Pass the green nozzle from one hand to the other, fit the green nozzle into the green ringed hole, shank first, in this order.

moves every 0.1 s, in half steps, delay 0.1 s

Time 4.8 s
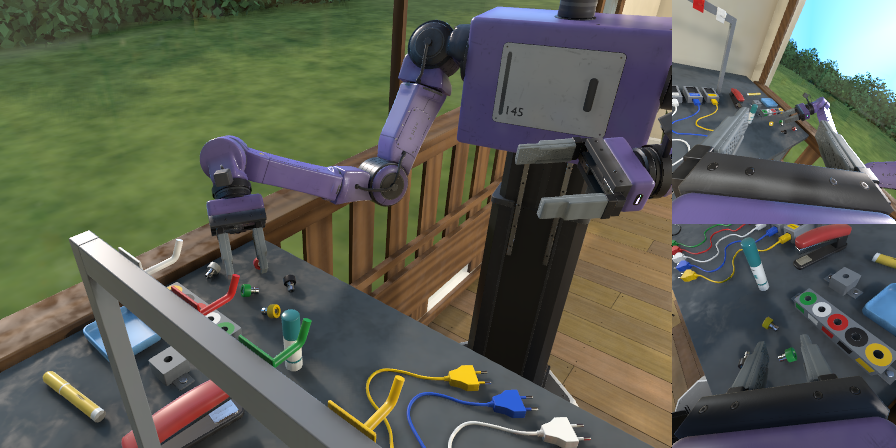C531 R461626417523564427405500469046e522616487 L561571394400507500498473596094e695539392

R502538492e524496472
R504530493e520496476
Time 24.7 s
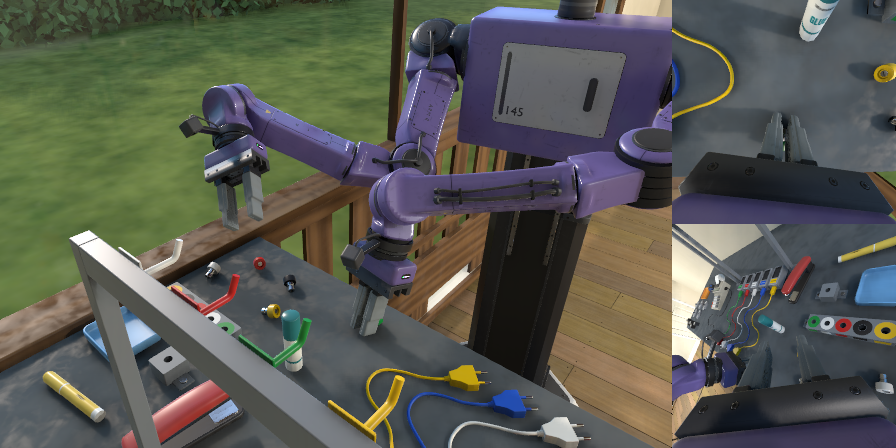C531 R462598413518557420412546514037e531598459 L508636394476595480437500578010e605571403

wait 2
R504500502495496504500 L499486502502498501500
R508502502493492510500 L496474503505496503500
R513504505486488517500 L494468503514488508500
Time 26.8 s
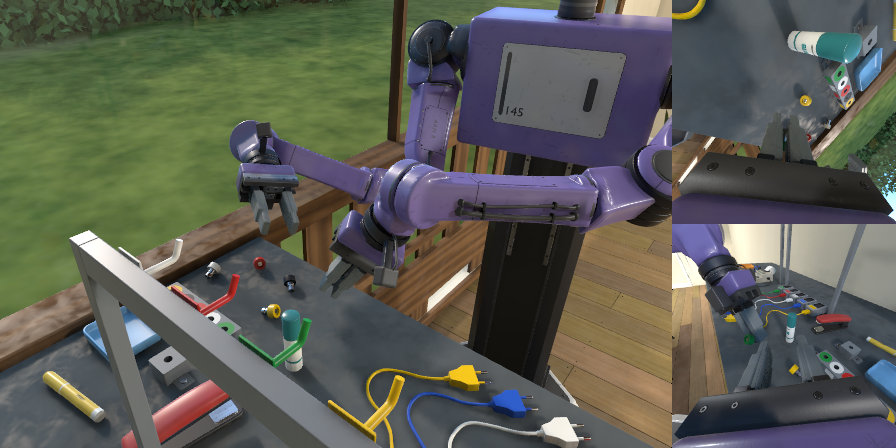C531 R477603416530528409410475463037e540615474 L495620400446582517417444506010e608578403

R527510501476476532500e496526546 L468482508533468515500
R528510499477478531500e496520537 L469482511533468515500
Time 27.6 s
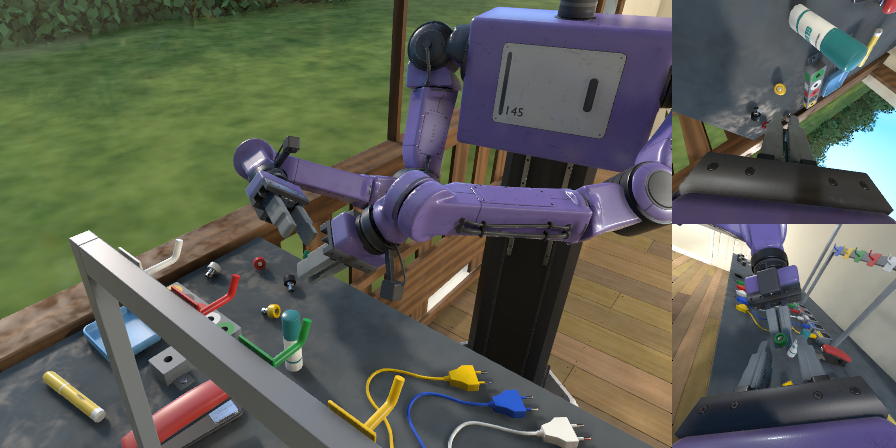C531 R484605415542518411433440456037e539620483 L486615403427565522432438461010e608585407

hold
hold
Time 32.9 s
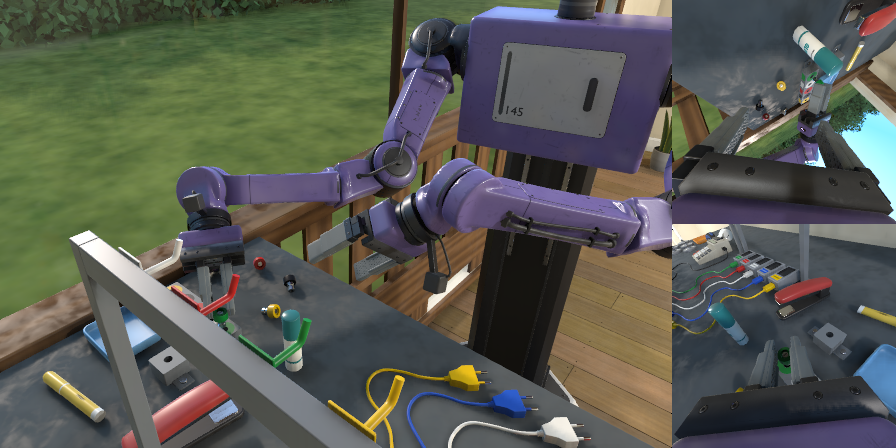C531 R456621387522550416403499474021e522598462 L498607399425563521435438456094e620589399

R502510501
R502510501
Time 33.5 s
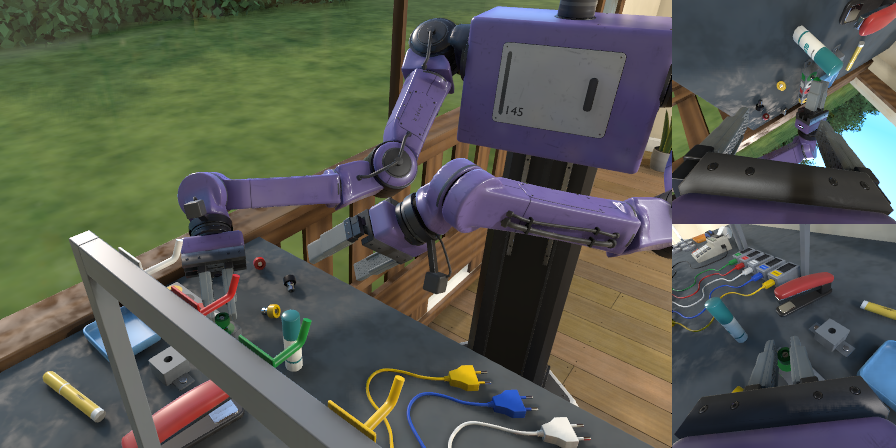C531 R456624387522550416403500474021e523598463 L498607399425563521435438456094e620589399

R500516500
R500516500
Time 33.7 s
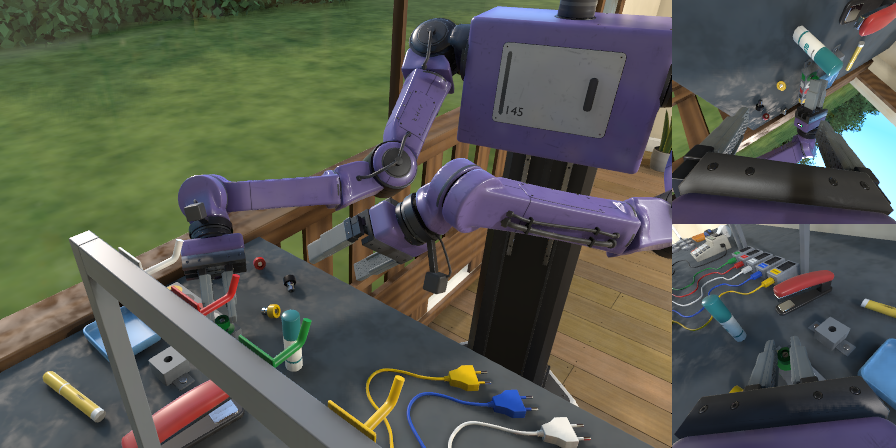C531 R456625387522550416403500474021e522598463 L498607399425563521435438456094e620589399

R500514500
hold
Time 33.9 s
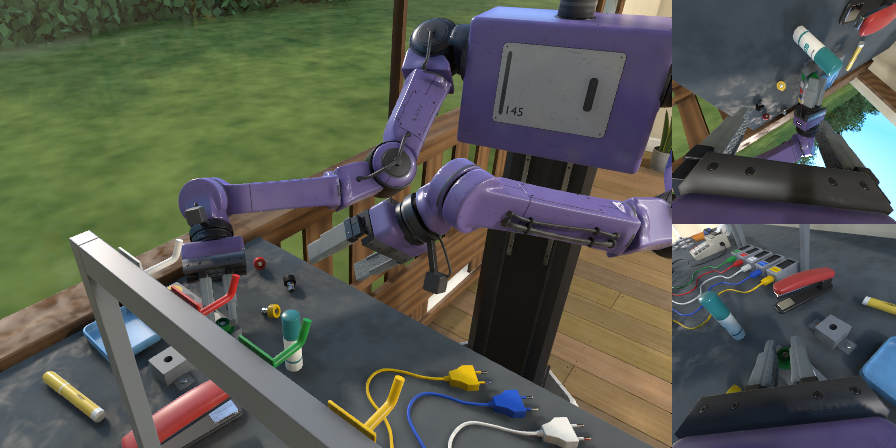C531 R456627387522550416403500474021e522599463 L498607399425563521435438456094e620589399

hold
R500504500501500498500
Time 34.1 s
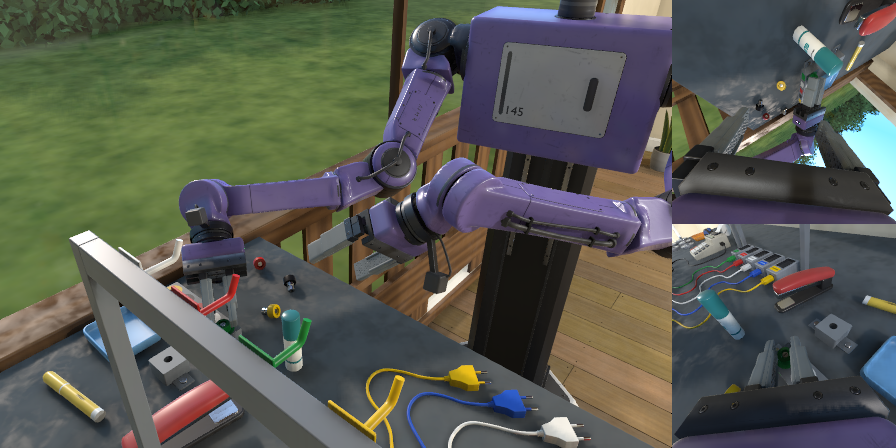C531 R456627387522550416403499474021e522599463 L498607399425563521435438456094e620589399

hold
hold
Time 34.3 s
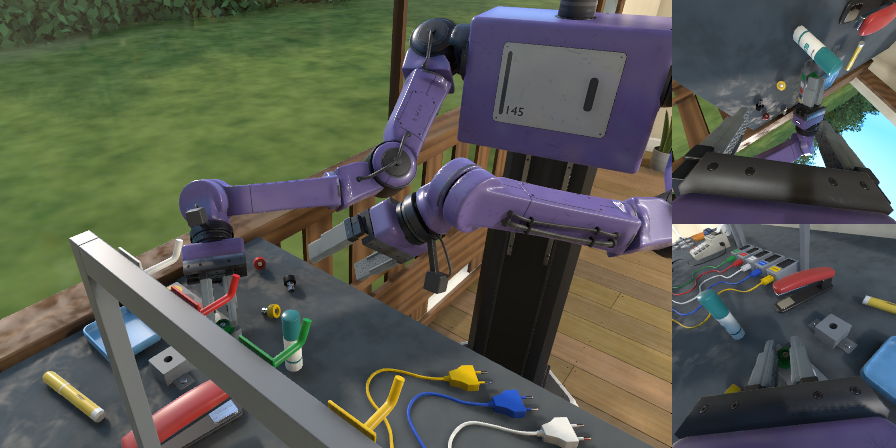C531 R456627387522550416403500474021e522599463 L498607399425563521435438456094e620589399

hold
R500502500500500500521
R502498501
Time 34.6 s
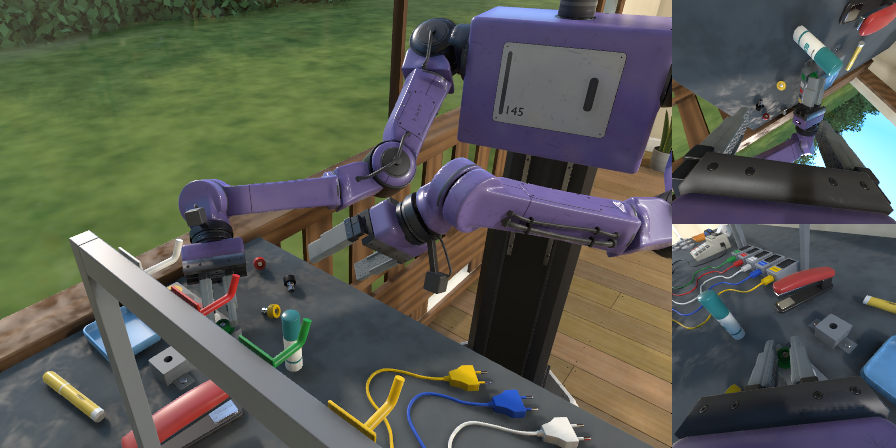C531 R456627387522550416403500474021e522599463 L498607399425563521435438456094e620589399

R499482506
R496458516
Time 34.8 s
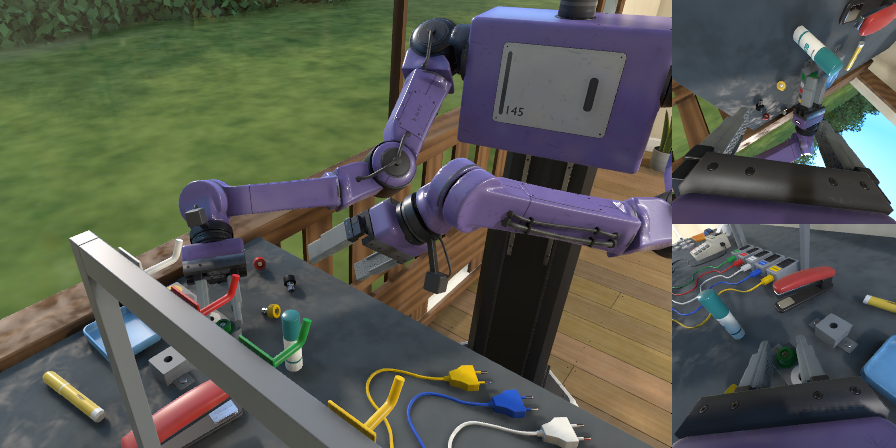C531 R456627387522550416403500474042e522599463 L498607399425563521435438456094e620589399

R490432535
R487414554
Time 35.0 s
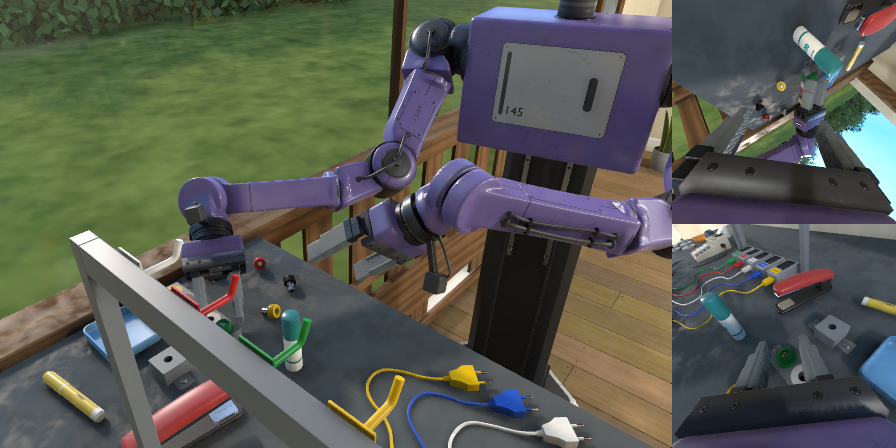C531 R456625388522550416403500474042e522599463 L498607399425563521435438456094e620589399

R484412564
R485422562
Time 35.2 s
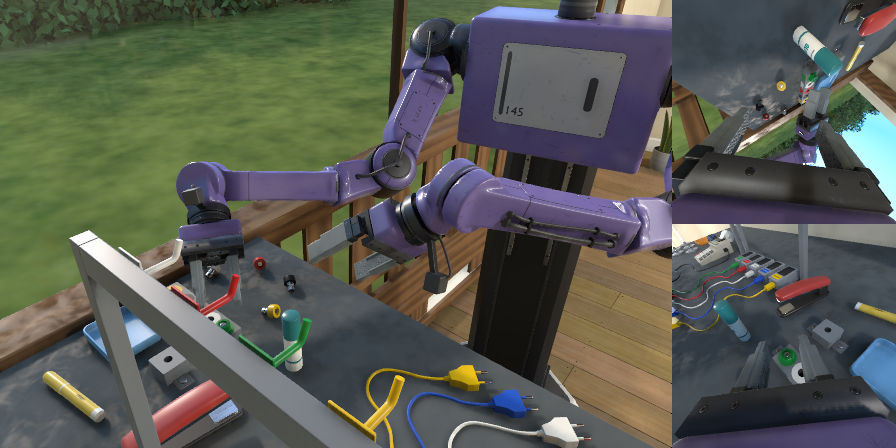C531 R455618392522550416403500475042e522599464 L498607399425563521435438456094e620589399

R487438550
R489456537
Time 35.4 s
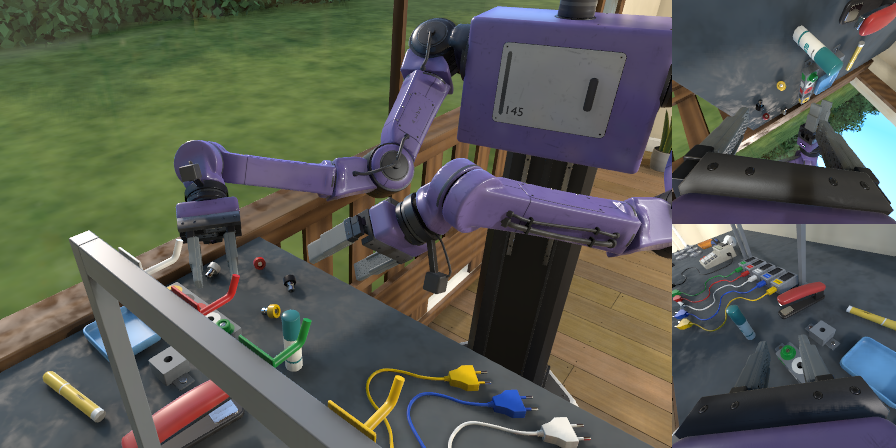C531 R453612397522550416403500475042e521600465 L498607399425563521435438456094e620589399

R495474522
hold
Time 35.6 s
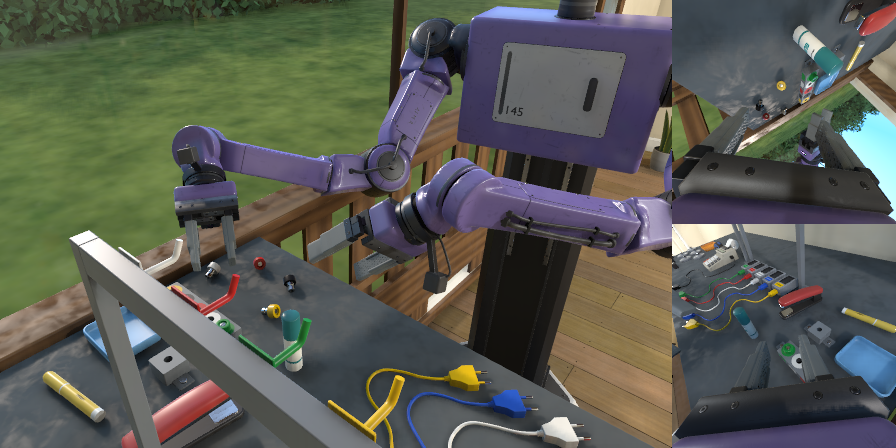C531 R452607401522550416403500475042e519601467 L498607399425563521435438456094e620589399

hold
hold
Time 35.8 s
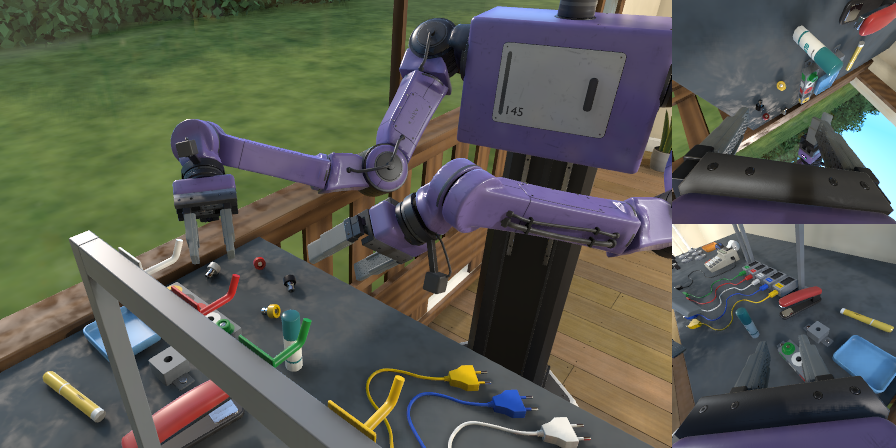C531 R452606402522550416403500474042e519601467 L498607399425563521435438456094e620589399

hold
hold
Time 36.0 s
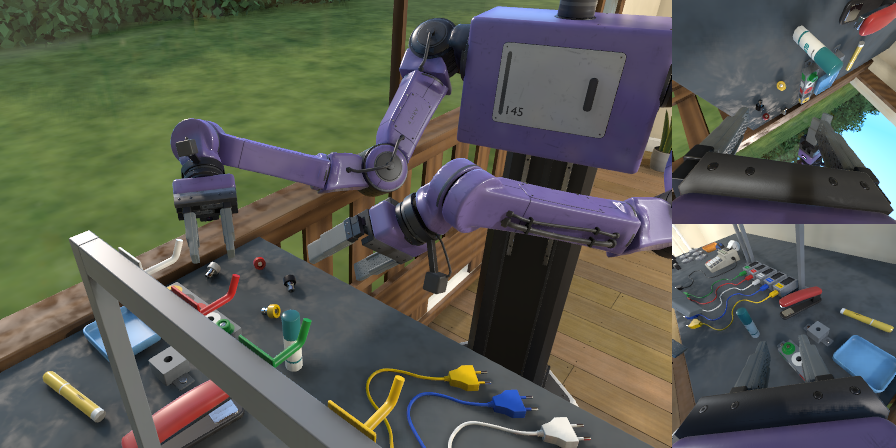C531 R452606402522550416403500474042e518601467 L498607399425563521435438456094e620589399

hold
hold
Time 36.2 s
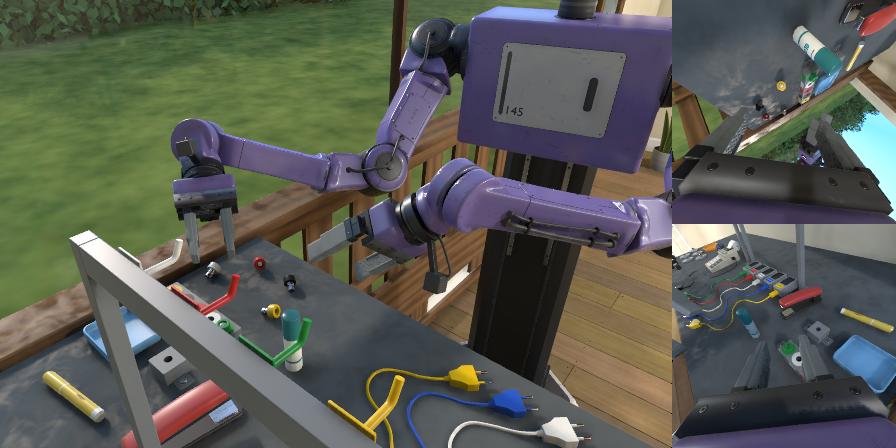C531 R452606402522550416403500474042e518601467 L498607399425563521435438456094e620589399

hold
hold
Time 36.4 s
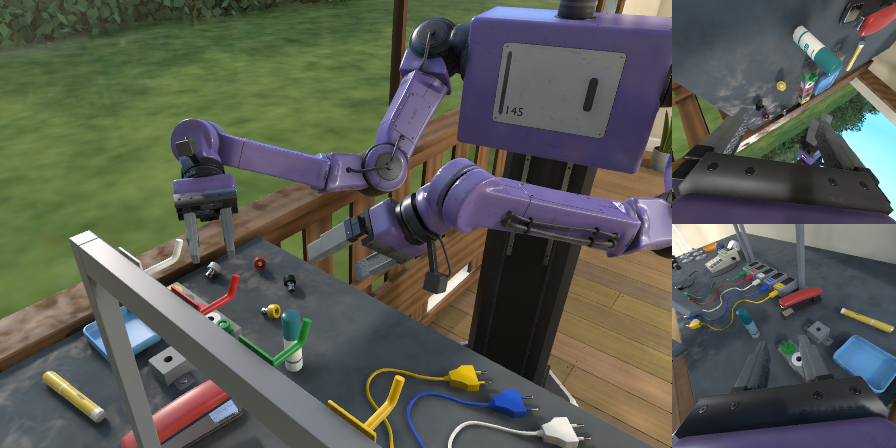C531 R452606402522550416403500474042e518601467 L498607399425563521435438456094e620589399

hold
hold
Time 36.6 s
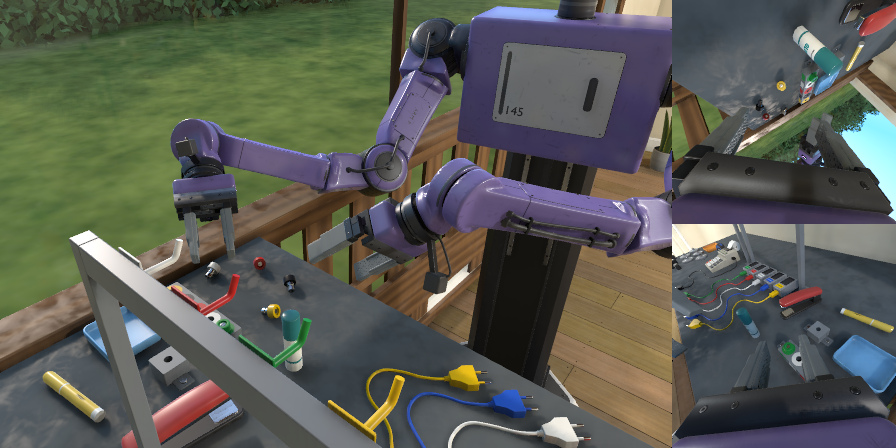C531 R452606402522550416403500474042e518601467 L498607399425563521435438456094e620589399

done
